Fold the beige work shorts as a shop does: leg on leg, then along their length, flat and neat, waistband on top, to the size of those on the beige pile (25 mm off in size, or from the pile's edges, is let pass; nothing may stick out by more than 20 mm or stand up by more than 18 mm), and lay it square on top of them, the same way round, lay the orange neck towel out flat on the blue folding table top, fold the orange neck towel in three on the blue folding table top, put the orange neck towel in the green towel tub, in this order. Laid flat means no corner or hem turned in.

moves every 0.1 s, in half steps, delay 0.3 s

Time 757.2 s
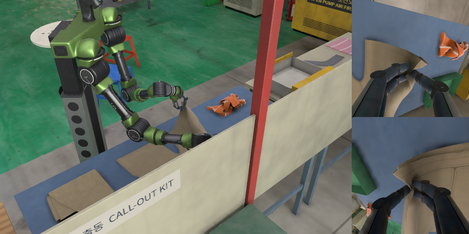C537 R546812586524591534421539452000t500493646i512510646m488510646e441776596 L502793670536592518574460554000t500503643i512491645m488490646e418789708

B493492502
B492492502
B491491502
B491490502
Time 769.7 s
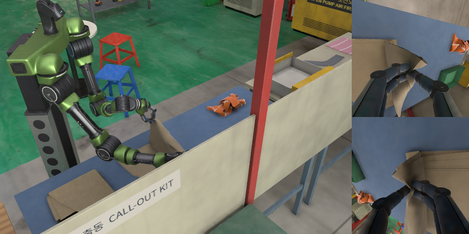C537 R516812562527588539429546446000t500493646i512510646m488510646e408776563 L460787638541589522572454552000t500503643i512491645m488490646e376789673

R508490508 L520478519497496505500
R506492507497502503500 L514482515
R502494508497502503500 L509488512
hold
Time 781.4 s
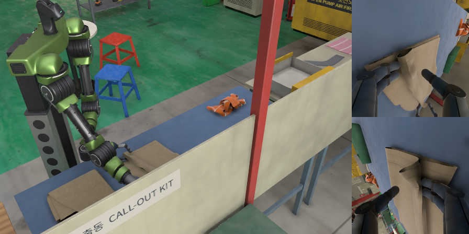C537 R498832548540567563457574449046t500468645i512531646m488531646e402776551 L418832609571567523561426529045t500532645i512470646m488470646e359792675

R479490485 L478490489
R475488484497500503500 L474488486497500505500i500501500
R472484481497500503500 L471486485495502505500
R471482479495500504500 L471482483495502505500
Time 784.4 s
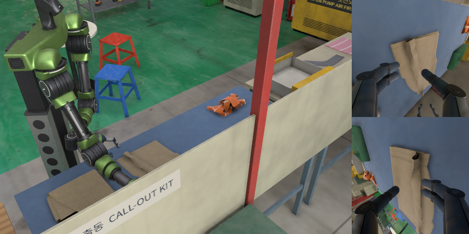C537 R484813537536573558453568444046t500468645i512531646m488531646e392774552 L403813600564575515568435533045t500532645i512470646m488470646e357784672

R496440501e501442498 L499440502e500442500
R498442501e501442498 L498444501e500442500
R499442502e502442499 L498444501e500444500
R499442502e502442499 L498444501e500444500
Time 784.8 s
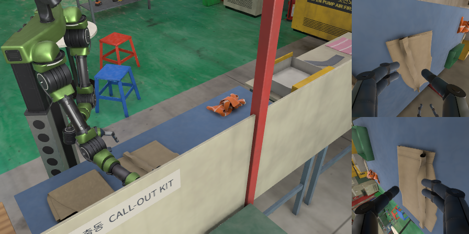C537 R484802537536573558453568444046t500468645i512531646m488531646e392765552 L403802600564575515568435533045t500532645i512470646m488470646e357775672

R499440502e502442499 L499442502e500444500
R499440502e502442499 L499442502e500444500
R499442502e501442498 L499444502e500444500
R499442502e501442498 L499444502e500444500
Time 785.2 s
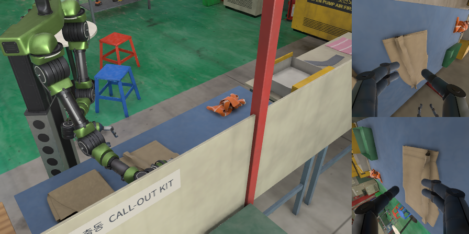C537 R484792537536573558453568444046t500468645i512531646m488531646e392754552 L403792600564575515568435533045t500532645i512470646m488470646e357763672

R499444502e501442498 L499444502e500444500
R497442503e501442498 L497444503e500444500
R497444503e501442498 L497444503e500444500
R497450503e501442498 L496450501e500444500
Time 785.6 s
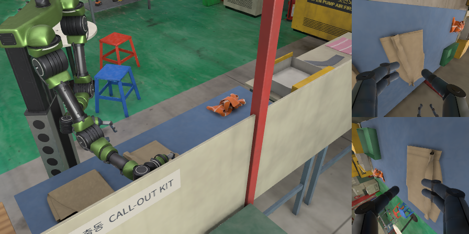C537 R484783537536573558453568444046t500468645i512531646m488531646e392745552 L403783600564575515568435533045t500532645i512470646m488470646e357755672

R498460501e503446497 L498460501e500448500
R498474501e503462497 Le500464500
L499488502
hold
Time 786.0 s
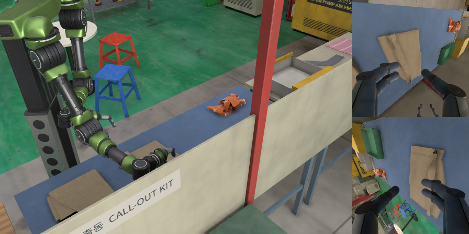C537 R484775537536573558453568444046t500468645i512531646m488531646e392736552 L403775600564575515568435533045t500532645i512470646m488470646e357746672

hold
hold
B501502497
B503506489
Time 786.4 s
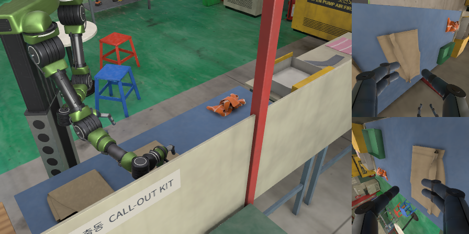C537 R484773536536573558453568444046t500468645i512531646m488531646e392733552 L403773600564575515568435533045t500532645i512470646m488470646e357743672

B505511478
B508517467
B511522458
B514527449
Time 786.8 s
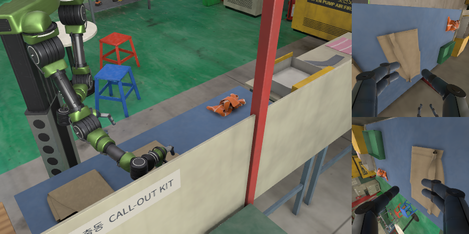C537 R483773535537573557452568445046t500468645i512531646m488531646e392733552 L403773600565575514569435532045t500532645i512470646m488470646e358744673

B517530441
B519534433
B520537427
R499498502501500502500 B521539423
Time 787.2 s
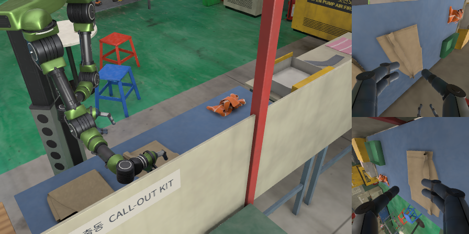C537 R471773525545573551444568453046t500468645i512531646m488531646e384733557 L402773602566575503573435521045t500532645i512470646m488470646e370744681

B523540420
B524541417
B524542416
B523542418
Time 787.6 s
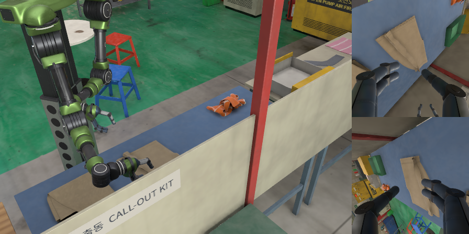C537 R453773514555573540434567466046t500468645i512531646m488531646e374733564 L402773604565575489576435504045t500532645i512470646m488470646e388743688

B522540421
B521538424
R498498501 B520536429
B518533435
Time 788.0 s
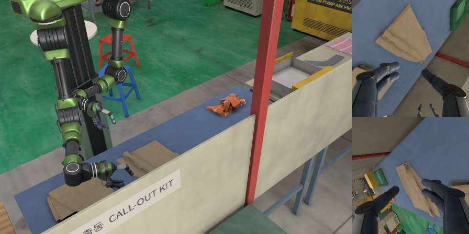C537 R430773507563574526428567483046t500468645i512531646m488531646e366733574 L403773606560575474575435486045t500532645i512470646m488470646e409743692

B516529443
B513525451
B511520460
B508515470
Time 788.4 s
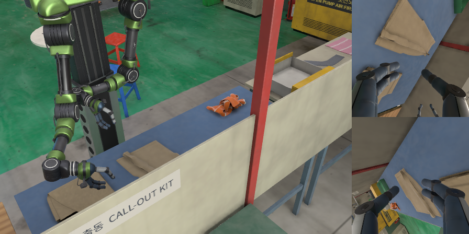C537 R411773505566574513426567497046t500468645i512531646m488531646e361733583 L403773608554575463571435472045t500532645i512470646m488470646e425743690

B505510481
B502505492
hold
hold
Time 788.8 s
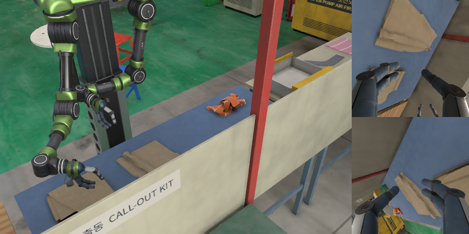C537 R402773506567574507426567504046t500468645i512531646m488531646e359733588 L404773608550575458568435466045t500532645i512470646m488470646e433743689

R502498506499498502500 L509502502498498501500t500503500i500496500m500496500
R506500509 L519504501499498502500t500507500i500492500m500492500
R512500513497496505500 L531508500497496505500t500507500m500493500
R514502515496496507500 L539510500495496505500
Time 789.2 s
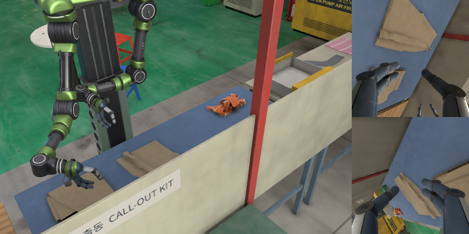C537 R402773506567574507426567504046t500468645i512531646m488531646e359733588 L404773608550575458568435465045t500532645i512470646m488469646e434743689

R515504519494494508500 L548512499493494506500
R514504521494494510500 L551514498493492506500
R515506525494492510500 L558518499492490508500
R518506526493492512500 L565520495492488510500
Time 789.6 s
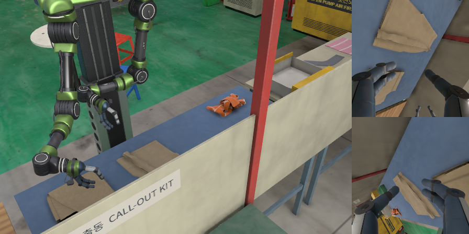C537 R404773507565576507424565502046t500468645i512531646m488531646e360734589 L408774608550576457570436468059t500539645i512463646m488463646e436744690

R522508529494490514500 L574522496491488511500
R527510532492490515500 L579524495491486513500
R530512535492488517500 L588526497489482513500
R533514539490486517500 L595528497488480516500
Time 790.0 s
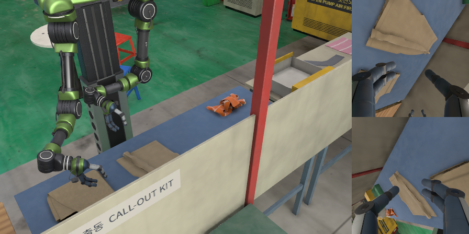C537 R406775511559580507420560496046t500468645i512531646m488531646e362736593 L419778607548576457575439475059t500539645i512462646m488462646e443745694

R534518542491486519500 L599530498486476518500
R535520544491484519500 L599532498486474518500
R537520546491484519500 L599534498486472518500
R538522548491484519500 L599534500486470518500
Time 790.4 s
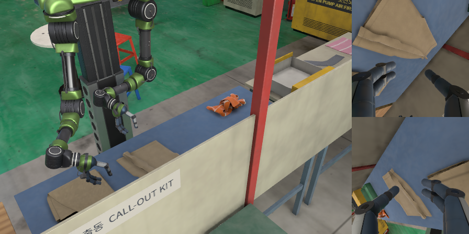C537 R411778516551586507415552487046t500468645i512531646m488531646e365738597 L434782606546578457582444487060t500539645i512462646m488462646e449746698

R540522549489484522500 L600534502485468521500
R541526551489484522500 L601534504485466523500
R543526552489482522500 L597534505485464523500
R543528552491482519500 L593532506485462523500
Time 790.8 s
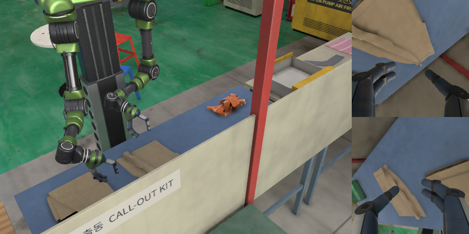C537 R417782523541591506412541477046t500468645i512531646m488531646e368740602 L449788606544580459588453504060t500539645i512462646m488462646e452746703

R543528552493484519500 L586532505487462522500
R543530551492484517500 L583530506487462522500
R540530549492486517500 L577528508487460522500
R540528547492484515500 L571528510487460522500
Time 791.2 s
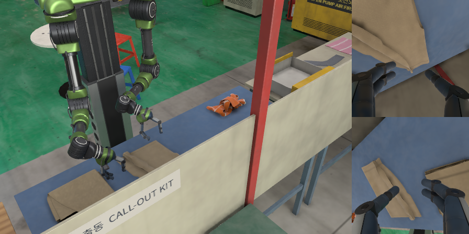C537 R422786530531595504410531468046t500468645i512531646m488531646e370741606 L463793606542582460591464523060t500539645i512462646m488462646e453746705

R538528548492486515500 L567526509487460522500
R538530548494486514500 L563526510489460522500
R537530546494486514500 L559524511489460522500
R537530546494486514500 L555522512489460522500
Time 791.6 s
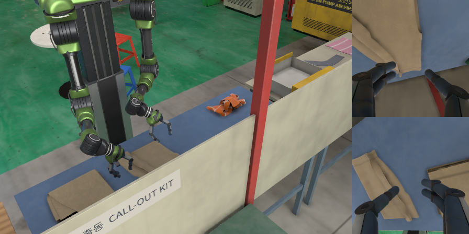C537 R429791539521598502411520458046t500468645i512531646m488531646e372743612 L476799607539585464586480547060t500539645i512462646m488462646e452746704

R535532546495486514500 L551522513489458522500
R535532546495488512500 L549522514489458522500
R535530544495488512500 L545520515491458521500
R534530542494488510500 L544520515491460521500
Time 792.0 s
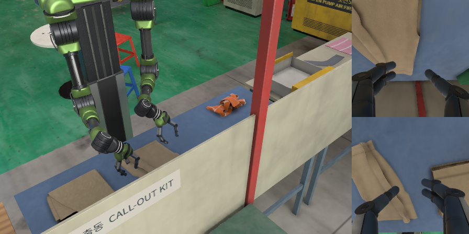C537 R434796545514599500413512452046t500468645i512531646m488531646e374743614 L484802608537587467577492563060t500539645i512462646m488462646e452746702

R534530542494488510500 L542520516491460521500
R534530541494488510500 L540518516491458519500
R534530541496488509500 L535518515489458520500
R534530541496488509500 L531518516491458519500
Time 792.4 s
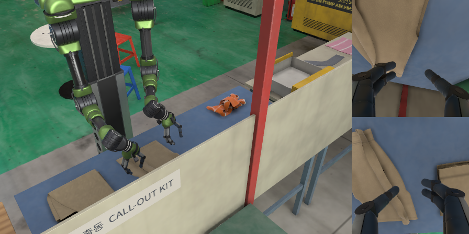C537 R441802552507600498416504445046t500468645i512531646m488531646e375743617 L492806611533590470559505581060t500539645i512462646m488462646e452746698

R532530541496488509500 L529518517491458519500
R532530541496488509500 L529516517491458519500
R531532539496490507500 L528516517490458517500
R531532539496490507500 L526516520490458517500
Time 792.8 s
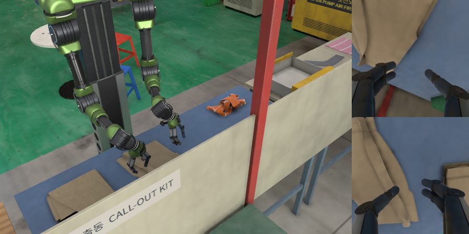C537 R446807558501600496420498440046t500468645i512531646m488531646e377743618 L498809613530591473537515592060t500539645i512462646m488462646e453746696

R531532539496490507500 L524516518490458517500
R531530539496488507500 L522514519488458518500
R529530540496490507500 L520514519488458518500
R529532538496490507500 L518514520488458518500
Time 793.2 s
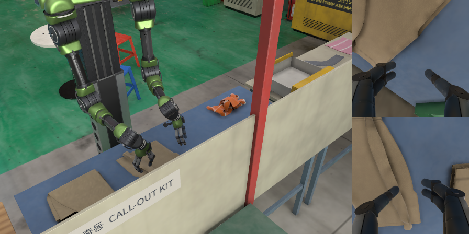C537 R451812564497600493424493435046t500468645i512531646m488531646e380743619 L502812616527593474514523596060t500539645i512462646m488462646e455746694

R529532538497490505500 L518514520490458517500
R529530538497490505500 L515512519490458517500
R528528534497490505500 L514512519490460515500
R525526531497492505500 L511510518489462513500
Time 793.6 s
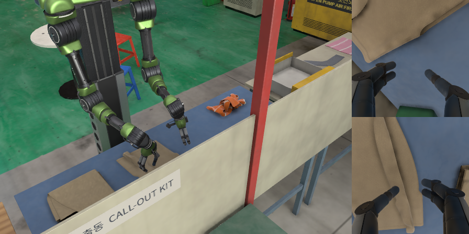C537 R456817570493599491428489431046t500468645i512531646m488531646e383743619 L505815619524594474489529595060t500539645i512462646m488462646e456746694

R516518522 L506508515492474510500
R508510514
hold
L498498501500498500500
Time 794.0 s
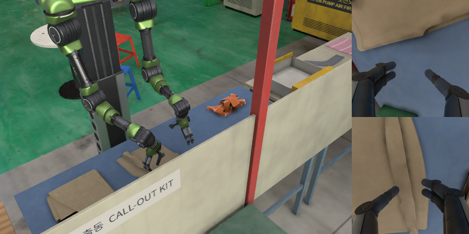C537 R460822575491599489432486428046t500468645i512531646m488531646e386742619 L507817621522594474467533589060t500539645i512462646m488462646e457746694

L498498501
hold
hold
hold
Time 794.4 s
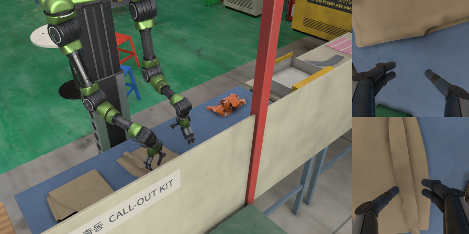C537 R460822576491599489432486428046t500468645i512531646m488531646e386742619 L507817622522594474464533588060t500539645i512462646m488462646e457746694

R498498501
R496500499 L498500499
R495500497
hold
L498498501
hold
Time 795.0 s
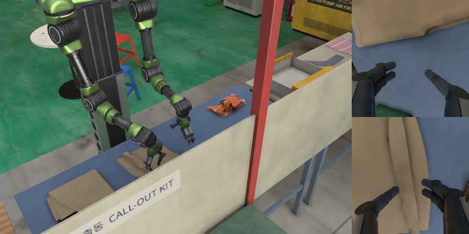C537 R460822576491599489432486428046t500468645i512531646m488531646e386742619 L507817622522594474464533588060t500539645i512462646m488462646e457746694

hold
R506506509498496501500 L500502506497492503500
R513512517499494502500 L503504510495482505500
R516516522499494502500 L504506514494476508500
R516516521499494502500 L506506513492474508500
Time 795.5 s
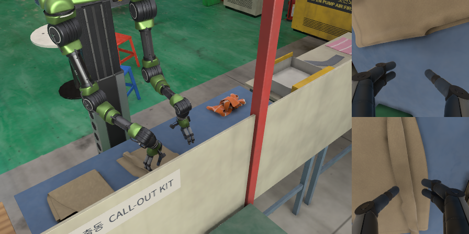C537 R460823575491599489432486428046t500468645i512531646m488531646e386742619 L507817622522594474464533587060t500539645i512462646m488462646e457746694

R514516519499496502500 L504506514494478508500
R511514518499496502500 L503506512494480508500
R511512516 L500504508495484505500
R508508512498498501500 L502502508495486505500
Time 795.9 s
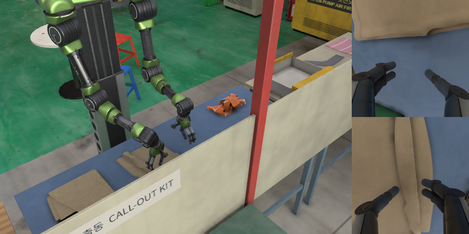C537 R462825578490599488435484426046t500468645i512531646m488531646e388741619 L508818623521594473453534581060t500539645i512462646m488462646e457746694

R504506507498498501500
R501502504
L499500502500498500500
hold
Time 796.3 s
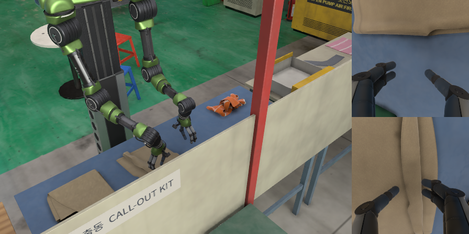C537 R464827580489598487436483425046t500468645i512531646m488531646e390741619 L509819624521594473444534576060t500539645i512462646m488462646e457746695

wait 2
R498502501t500493500i500507500m500507500 L498498501
R498506501
R498510501499500502500t500494500
R498512501497500503500m500503500
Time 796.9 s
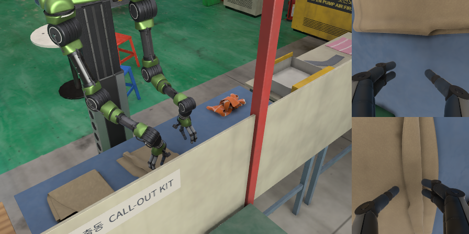C537 R464827581489598486437482425046t500468645i512531646m488531646e390741619 L509819625521594473443534575060t500539645i512462646m488462646e457746695

R498516501497500503500
R498518499495500504500
R493518498495500505500
R490516494493500506500
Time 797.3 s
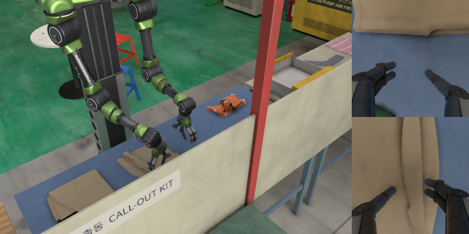C537 R464829580488598486437481425059t500462645i512537646m488537646e392740618 L509819625521594473443534575060t500539645i512462646m488462646e457746695

R481512491
R476506488
R469502486
R469500486
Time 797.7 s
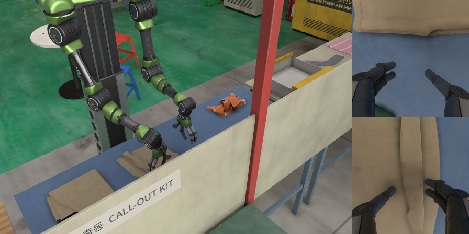C537 R464832580485597483437477426059t500461645i512537646m488538647e393740618 L509819625521594473443534575060t500539645i512462646m488462646e457746695

R467498486
R467500486
R470498488
R469498486
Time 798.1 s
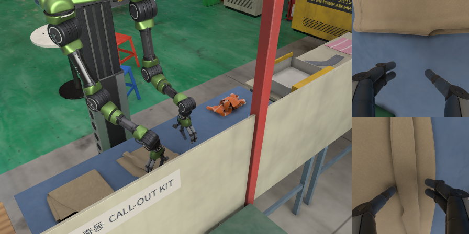C537 R459833577484597482437476426059t500461645i512537646m488538647e390741618 L509819625521594473443534575060t500539645i512462646m488462646e457746695

R467500486
R467500486
R468500488
R470498488
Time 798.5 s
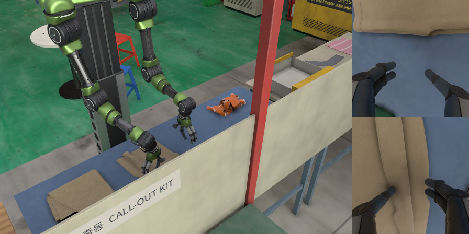C537 R455833575484597482437476426059t500461645i512537646m488538647e387742619 L509819625521594473443534575060t500539645i512462646m488462646e457746695

R470498488
R467498486
R467500486
R467498486
